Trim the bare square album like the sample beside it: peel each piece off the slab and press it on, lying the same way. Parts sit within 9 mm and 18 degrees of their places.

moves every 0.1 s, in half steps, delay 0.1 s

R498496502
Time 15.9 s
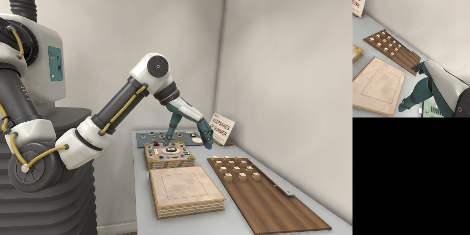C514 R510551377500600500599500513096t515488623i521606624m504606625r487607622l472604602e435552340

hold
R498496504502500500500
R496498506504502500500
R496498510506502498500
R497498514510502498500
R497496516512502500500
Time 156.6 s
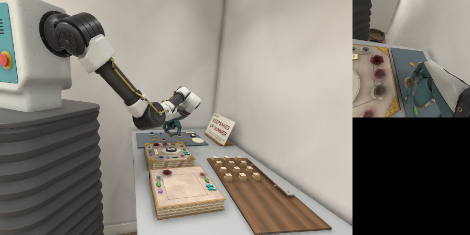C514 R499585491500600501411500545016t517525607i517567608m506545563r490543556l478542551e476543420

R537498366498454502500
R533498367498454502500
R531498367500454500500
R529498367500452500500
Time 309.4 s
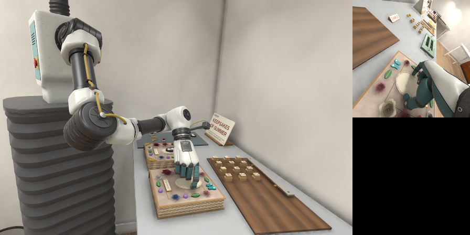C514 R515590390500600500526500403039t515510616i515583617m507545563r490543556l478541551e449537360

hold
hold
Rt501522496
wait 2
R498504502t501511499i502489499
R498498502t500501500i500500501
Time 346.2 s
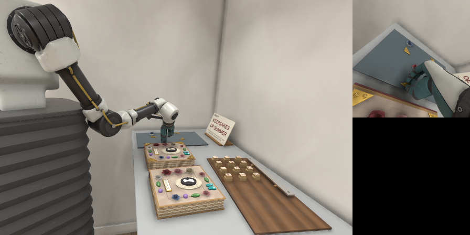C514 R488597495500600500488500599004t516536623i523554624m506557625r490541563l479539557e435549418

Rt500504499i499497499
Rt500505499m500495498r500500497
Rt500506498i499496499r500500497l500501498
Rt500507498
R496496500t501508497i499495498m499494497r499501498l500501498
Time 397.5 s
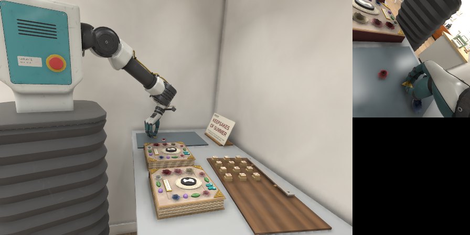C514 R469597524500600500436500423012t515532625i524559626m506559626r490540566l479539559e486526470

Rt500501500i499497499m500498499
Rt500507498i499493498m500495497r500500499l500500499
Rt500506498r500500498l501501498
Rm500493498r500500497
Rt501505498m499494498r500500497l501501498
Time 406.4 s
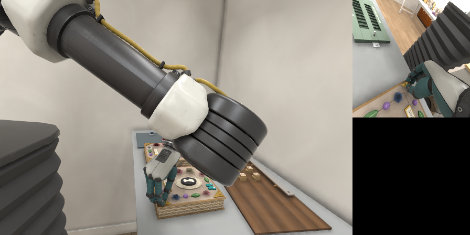C514 R495588365500600500436500423010t515535624i524559625m506560625r490541561l478540555e516521311

R517468525500518500500t500472500i499523500m500525500r500500502
R528480539500532500500i500517499m500516500r500500502l500500502
R538490553500542500500r500500502
R544496560500548500500r500500502l501500502
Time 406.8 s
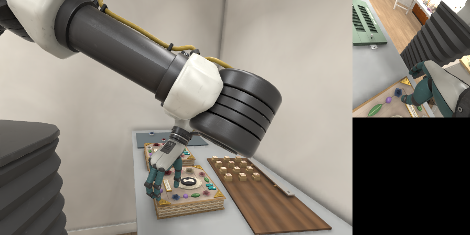C514 R498583369501600499428500431067t515505625i523586626m507588625r490541563l478540557e519514314

R545498562502550500500
R545498562502552500500r500499501
R542498558502548500500r500499501l500500501
R540498554502544500500
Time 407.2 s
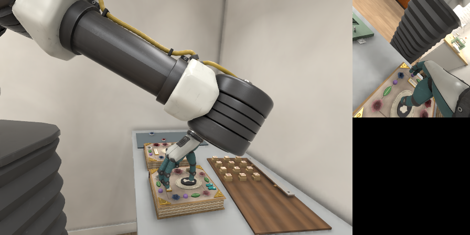C514 R507583381500600500408500460072t515503624i524590625m507590625r490541565l479539559e519517319

R530498541500532500500
R517498523500520498500
R504500510
R500500502
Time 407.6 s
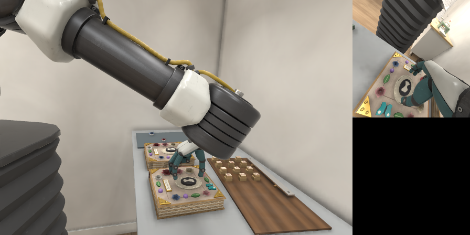C514 R514583390500600500401499483072t515503624i524590625m507590625r490540566l478539560e517520323

R498500500
R498500498
hold
hold
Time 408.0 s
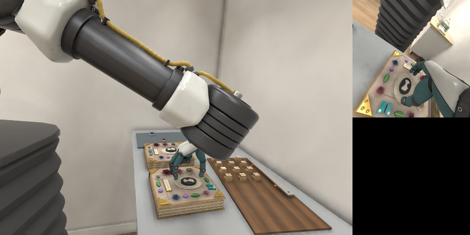C514 R514584390500600500401500484072t515503624i524590625m507590625r490540566l478539560e516520323

hold
R496502500
R494508498
R494512498
R496512498
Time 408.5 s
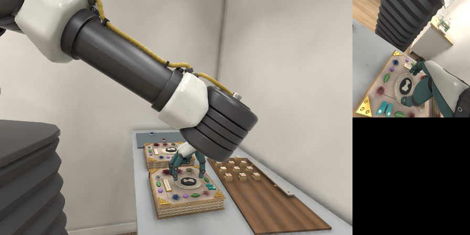C514 R514585390500600500401500484072t515503624i524590625m507590625r490540566l478539560e516521323

R498508500
R498502500
hold
hold
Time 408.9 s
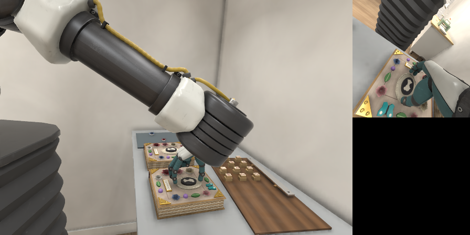C514 R514587390500600500401500484072t515503624i524590625m507590625r490540566l478539560e515523324

R498498500
hold
hold
R496496500
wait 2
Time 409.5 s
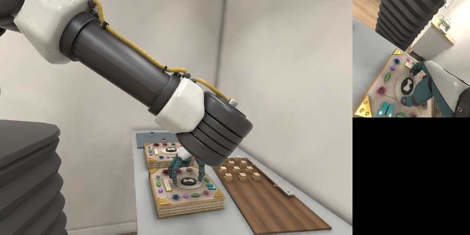C514 R514587390500600500401500484072t515503624i524590625m507590625r490540566l478539560e515523324

hold
R496498498
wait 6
R496496500
hold
hold
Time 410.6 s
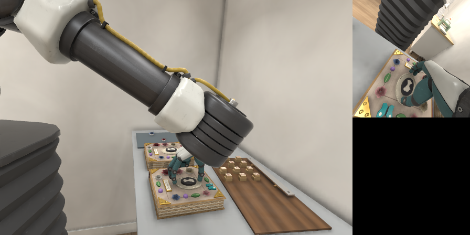C514 R513587390500600500401500484072t515503624i524590625m507590625r490540566l478539560e515523324

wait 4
R496498498
hold
R496496500
hold
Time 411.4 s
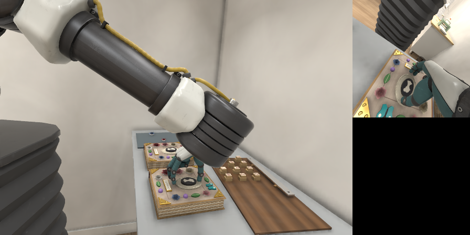C514 R513588390500600500401500484072t515503624i524590625m507590625r490540566l478539560e515523323

hold
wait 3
R496498498
hold
hold
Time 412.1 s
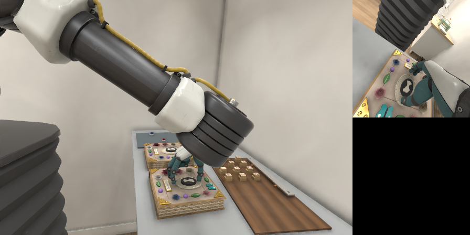C514 R513588390500600500401500484072t515503624i524590625m507590625r490540566l478539560e515523323

hold
hold
hold
hold
R496496500
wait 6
R496498500
hold
hold
Rt500501500
hold
hold
R496496500
hold
hold
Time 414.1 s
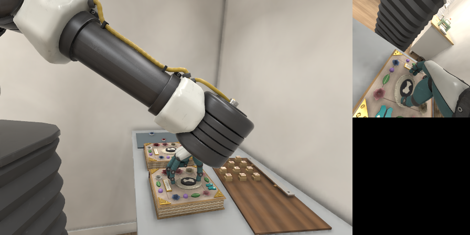C514 R512587390500600500401500484073t515502624i524590625m507590625r490540566l478539560e515523323

Rt500502500
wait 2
R496492498
R496486498
R498478500t499502500
R500472502500502500500t500502500i500499500m500499500
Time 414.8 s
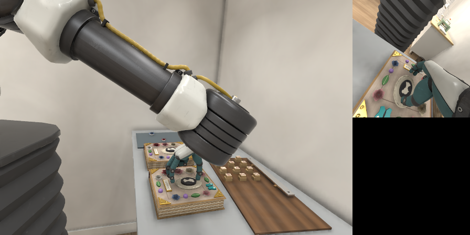C514 R512586390500600500401500484071t515504624i524590625m507590625r490540566l478539560e516522323

R510456512500506500500t500501500
R527444527500512500500
R548438550500524500500
R565440569500534500500
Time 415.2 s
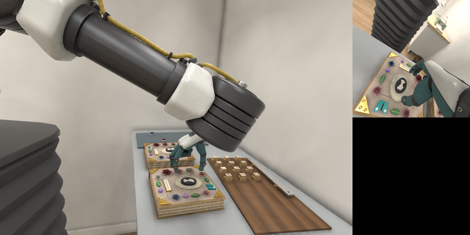C514 R516577393500600500401500489070t515505624i524589625m507589625r490540566l478539560e518517324

R569450581500538500500t500499500
R563462584500538500500
R553470582500536500500
R543472576500534498500
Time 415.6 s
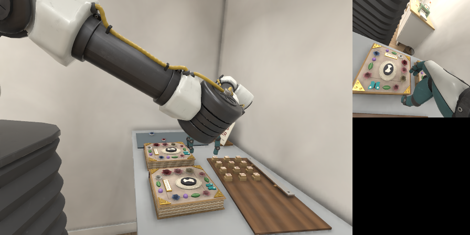C514 R530568410499600500401499516070t515504624i524589625m507589625r490540566l478539560e515519339

R528478559500526498500
R515486537500516498500
R505492516
R500494504502502498500
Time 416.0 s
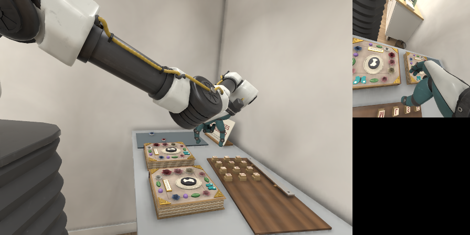C514 R536565421499600500405499532070t515504624i524589625m507589625r490540566l478539560e510518356

hold
hold
hold
hold
hold
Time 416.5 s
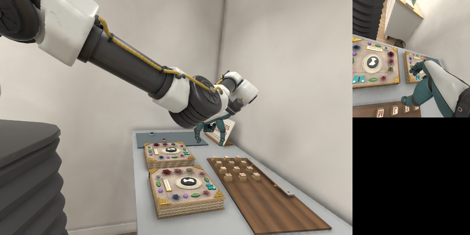C514 R536565421500600500405500532070t515504624i524589625m507589625r490540566l478539560e510518355

R496496496
hold
hold
R496496496
hold
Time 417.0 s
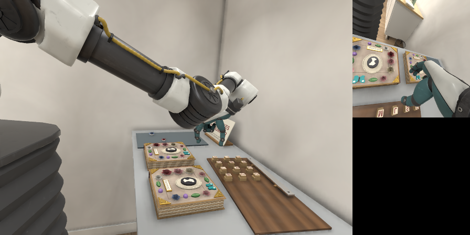C514 R536565421500600500405500532070t515504624i524589625m507589625r490540566l478539560e510518355

hold
hold
hold
hold
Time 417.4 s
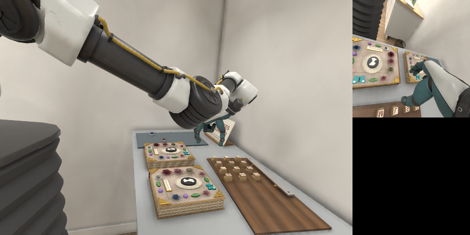C514 R536565421500600500405500532070t515504624i524589625m507589625r490540566l478539560e510518355

hold
hold
hold
hold
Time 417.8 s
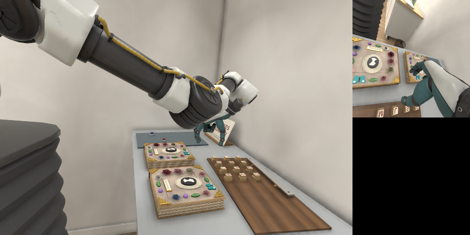C514 R536565421500600500405500532070t515504624i524589625m507589625r490540566l478539560e510518355

done
